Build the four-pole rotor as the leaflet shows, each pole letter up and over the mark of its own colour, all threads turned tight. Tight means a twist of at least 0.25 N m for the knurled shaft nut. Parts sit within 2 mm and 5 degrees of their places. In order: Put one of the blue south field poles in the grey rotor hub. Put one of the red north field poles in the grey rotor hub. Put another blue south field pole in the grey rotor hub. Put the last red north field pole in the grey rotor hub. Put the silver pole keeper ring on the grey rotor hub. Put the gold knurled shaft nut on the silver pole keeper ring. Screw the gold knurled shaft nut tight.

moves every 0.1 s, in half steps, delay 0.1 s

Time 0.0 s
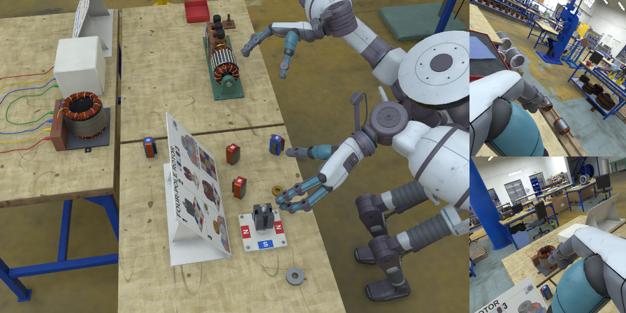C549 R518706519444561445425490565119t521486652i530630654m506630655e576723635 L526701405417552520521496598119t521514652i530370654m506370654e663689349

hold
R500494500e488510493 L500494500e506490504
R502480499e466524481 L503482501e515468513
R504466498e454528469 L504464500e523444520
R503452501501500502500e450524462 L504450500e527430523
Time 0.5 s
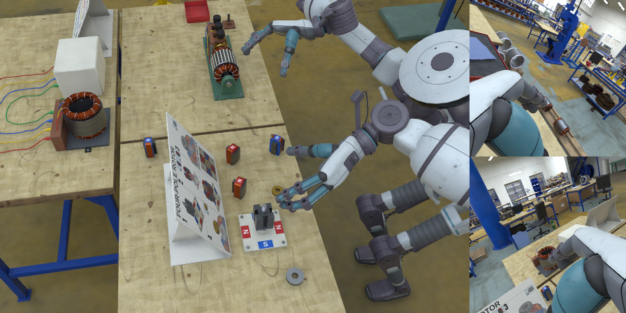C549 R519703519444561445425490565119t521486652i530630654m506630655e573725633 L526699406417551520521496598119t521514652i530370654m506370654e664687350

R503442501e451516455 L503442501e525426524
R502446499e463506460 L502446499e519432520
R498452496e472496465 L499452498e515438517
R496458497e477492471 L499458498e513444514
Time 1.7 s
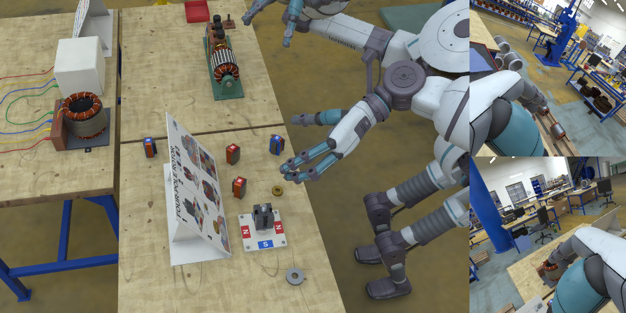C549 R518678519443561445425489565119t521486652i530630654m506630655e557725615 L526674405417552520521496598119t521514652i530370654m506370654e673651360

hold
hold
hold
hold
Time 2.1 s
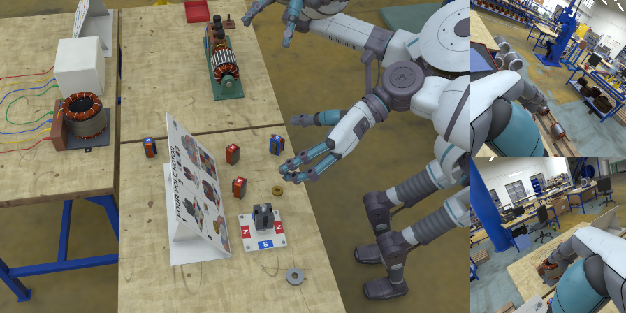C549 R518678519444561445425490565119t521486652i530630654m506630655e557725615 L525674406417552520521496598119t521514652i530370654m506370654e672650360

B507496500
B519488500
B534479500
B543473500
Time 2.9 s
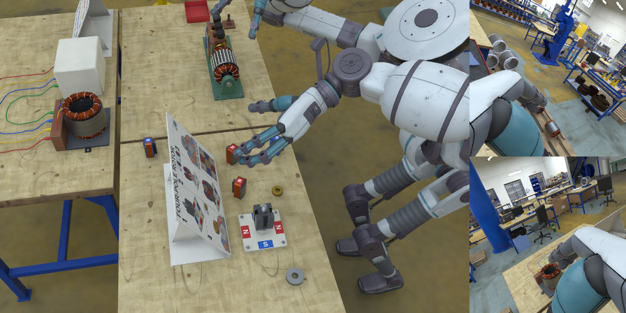C549 R493680531444562444425491565119t521486652i530630654m506630655e537725625 L501675418417552520521497598119t521514652i530370654m506370654e652650371

hold
hold
hold
hold
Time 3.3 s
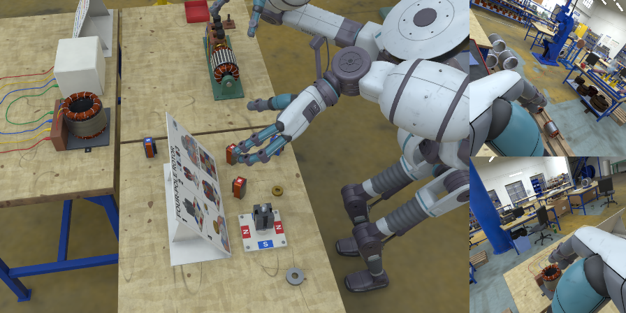C549 R494678530444561444425490565119t521486652i530630654m506630655e533725627 L502674417417551520521496598119t521514652i530370654m506370654e648650372

hold
R495502503500500500500
hold
hold
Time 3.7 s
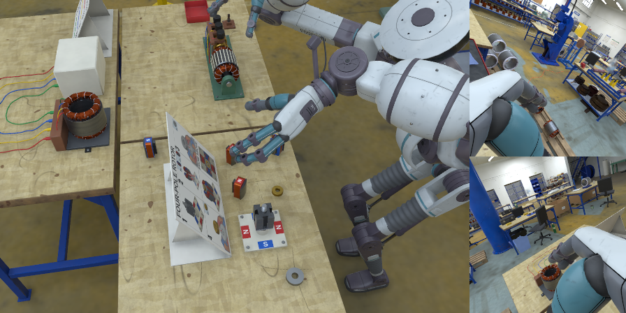C549 R493679531444561445425490565119t521486652i530630654m506630655e533725627 L501674418417552520522496598119t521514652i530370654m506370654e648650372

hold
hold
Rm500499500
Ri497500500m500482500
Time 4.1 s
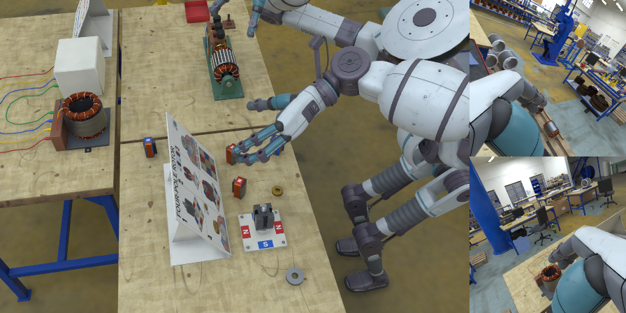C549 R494678531444561445425490565119t521486652i530630654m506630655e533725627 L501674418417552520521496598119t521514652i530370654m506370654e648650372

Ri494500500m500450485
Ri493500499m502434457
Ri495500499m503450443
Rm503478458
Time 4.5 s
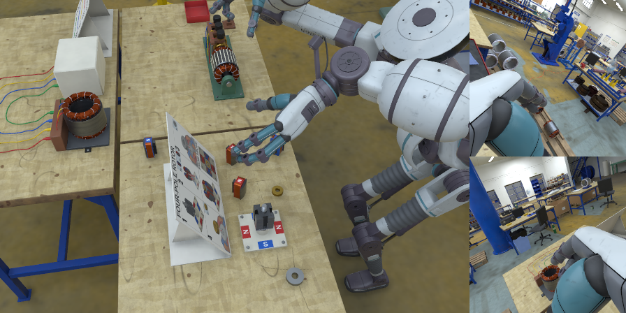C549 R494678531444561445425490565091t521486652i523629653m507566623e533725627 L501674418417551520521496598119t521514652i530370654m506370654e648650372

hold
Rm500499495
hold
hold
R488512499503492496500t500501500i500495501e514500524
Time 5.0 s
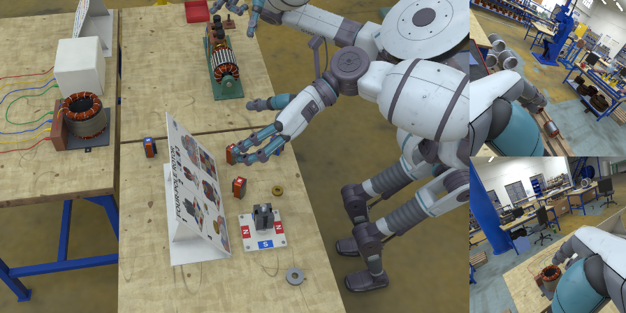C549 R494678531444561445425490565085t521486652i522629653m509555593e533725627 L501674418417552520521496598119t521514652i530370654m506370654e648650372

R478528500506482495500t500504501i500489502e531504550
R465542501509472491500t500507502i500487502e545502565
R459550502511466490500t500509501i500488501e543514561
R453554500513464489500t500510500i500489500e533526544
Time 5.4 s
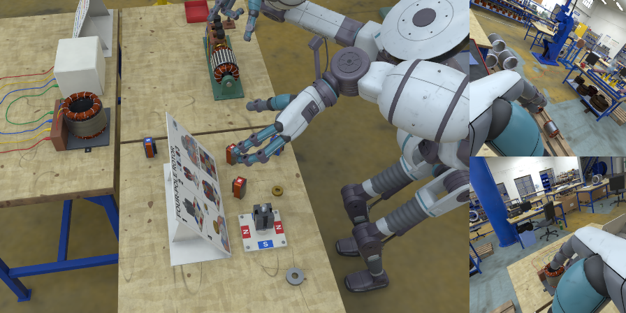C549 R490683530451565442418490557076t522490653i522618654m508555593e538725634 L501674417417551520522496598119t521514652i530370654m506370654e648650372

R453558499515462490500t500510500i500495500
R451556495515460490500t500510500i500496500
R449562496516460492500t500510500i500496500
R450558498515462495500t500505500i500492500m500500499e498548496
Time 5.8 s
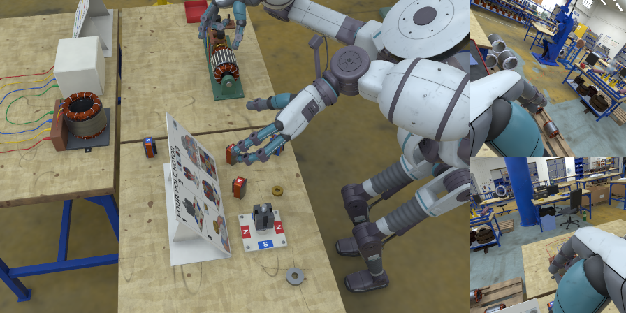C549 R482694530472575440406491533058t522503654i522609655m508555593e542731640 L501674418417551520522496598119t521514652i530370654m506370654e648649372

R453558499515462495500t500499500i500499500e494546492
R454560496516462497500t499500500i500501500
R453556494517462498500t500502500i500499500
R454554491517462498500t500513500i500488500m500500498
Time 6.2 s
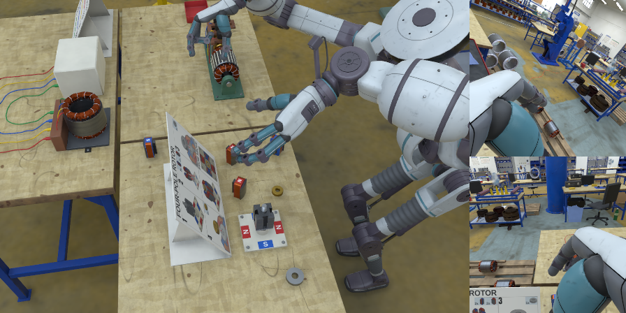C549 R473706529491582444400493506052t522507654i522605655m508555593e542739639 L501674418417552520521496598119t521514652i530370654m506370654e648650372

R454558493517462498500t500500499i499501500m500500501
R454558493516462501500t500501500i500503500m500500501
R453558494517464503500t500496500i500507500
R454558493518464505500
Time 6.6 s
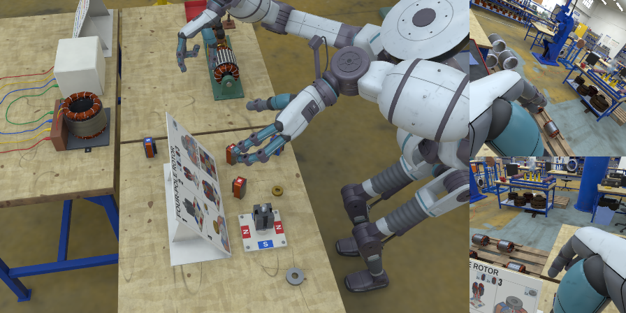C549 R465718528505588454402494479047t521512653i521603655m508555593e539743635 L501674418417552520521496598119t521514652i530370654m506370654e648650372

R456556492516462506500
R456556492516462506500
R456556492517464507500
R458558491516464510500
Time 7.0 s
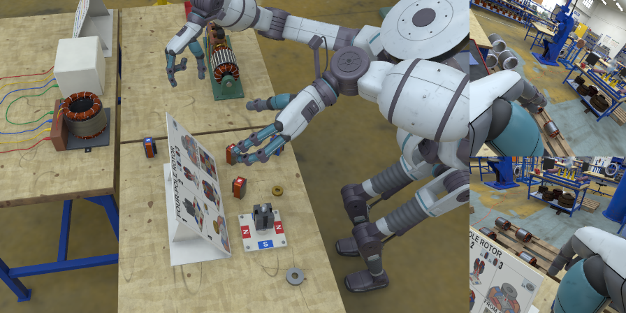C549 R456729527512593467412495454049t522511653i522605655m508555593e535746628 L501674418417552520521496598119t521514652i530370654m506370654e648650372

R458556491514462511500e482506468
R457558494514462511500
R459556493514462511500
R459558493512464512500
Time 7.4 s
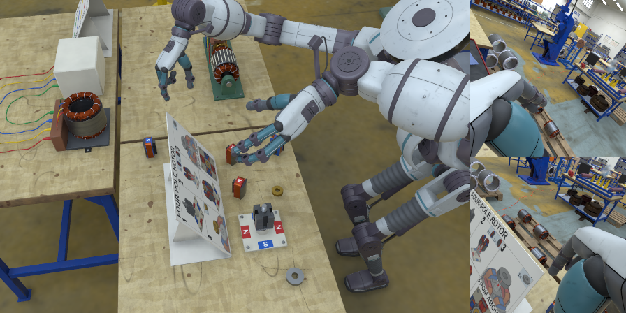C549 R447741526513597480427496432049t522511653i522605655m508555593e531748621 L501674418417552520521496598119t521514652i530370654m506370654e648650372

R461558492513464514500
R460558495511462514500
R459556493511462514500
R460558495510462515500
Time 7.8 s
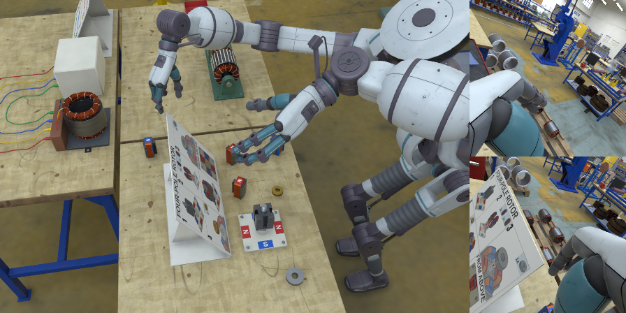C549 R440752526509599491444497417049t522511653i522605655m508555593e527750613 L501674418417552520521496598119t521514652i530370654m506370654e648650372

R462558494509462518500
R462560494509462518500
R460558495506464517500
R460558495506464517500e489504463
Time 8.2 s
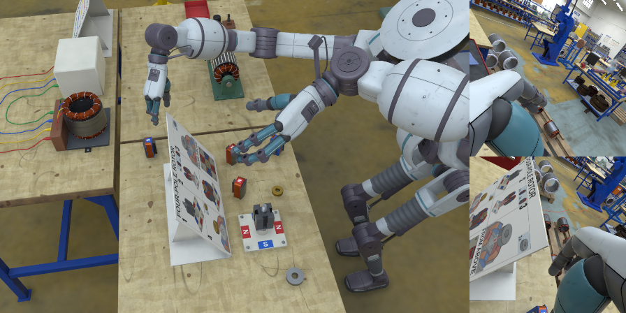C549 R431765525498600499472498404049t522511653i522605655m508555593e524752605 L501674418417552520521496598119t521514652i530370654m506370654e648650372

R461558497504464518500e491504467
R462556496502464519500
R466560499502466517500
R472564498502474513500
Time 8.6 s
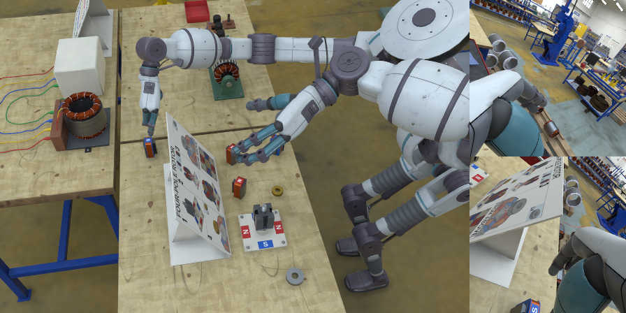C549 R422777524486599499497499400049t522511653i522605655m508555593e522753598 L501674418417552520521496598119t521514652i530370654m506370654e648650372

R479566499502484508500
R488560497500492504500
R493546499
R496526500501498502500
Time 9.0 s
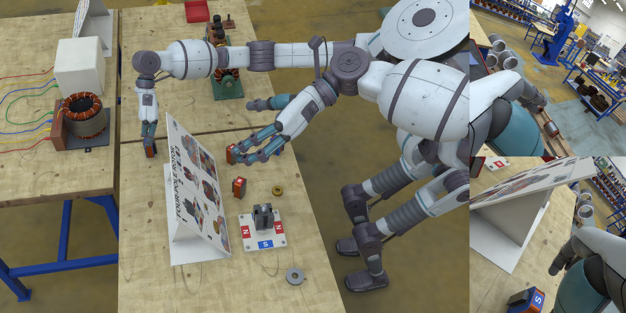C549 R418789523480598497511500401049t522511653i522605655m508555593e521758592 L501674418417552520521496598119t521514652i530370654m506370654e648650372

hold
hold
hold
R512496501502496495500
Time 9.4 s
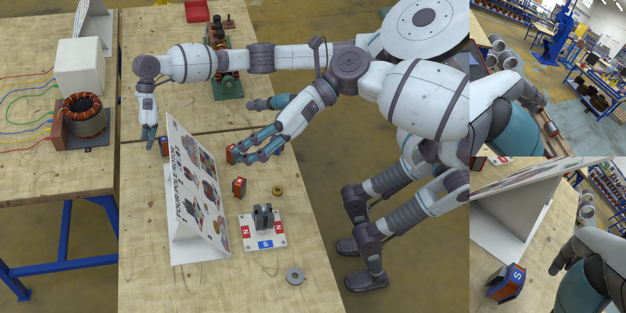C549 R417793523479598498512500401049t522511653i522605655m508555593e522759592 L501674418417552520521496598119t521514652i530370654m506370654e648650372

R523494502501492488500
R532490502503488483500
R535488503504488480500
R534486501504488480500
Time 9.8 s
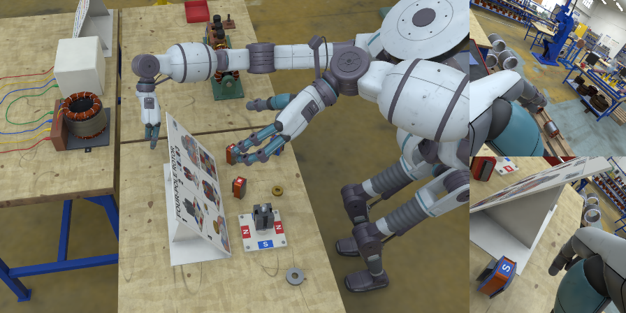C549 R421792524486599498516500401049t522511653i522605655m508555593e521758591 L501674418417552520522496598119t521514652i530370654m506370654e648650372

R530490503503488483500
R523494502504490485500
R519496502504494489500
R511496499503496492500
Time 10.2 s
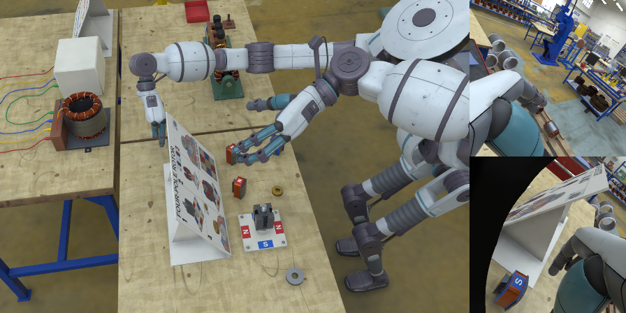C549 R428790524497600499524500403049t522511653i522605655m508555593e520755588 L501674418417552520521496598119t521514652i530370654m506370654e648650372

Re499488498
hold
hold
hold
